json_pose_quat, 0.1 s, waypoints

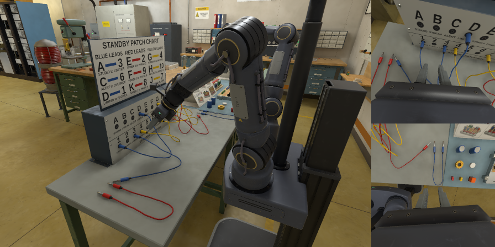R 340 -421 311, 0 0 -100, 14 -99 0, 25. L 477 166 175, 61 7 -79, 12 -99 1, 26. Base. Camera 19 797 544, 39 -81 -43, -90 -44 1
{"right": {"position": [0.340, -0.421, 0.311], "rotation": [0.001, -0.997, -0.072, 0.000], "gripper": 0.025}, "left": {"position": [0.477, 0.166, 0.175], "rotation": [0.017, -0.944, -0.059, -0.325], "gripper": 0.026}, "base": [0.000, 0.000, 0.000]}

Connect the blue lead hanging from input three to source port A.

{"right": {"rotation": [0.004, -0.997, -0.075, -0.002]}, "left": {"position": [0.477, 0.224, 0.153], "rotation": [0.044, -0.950, -0.160, -0.264]}}
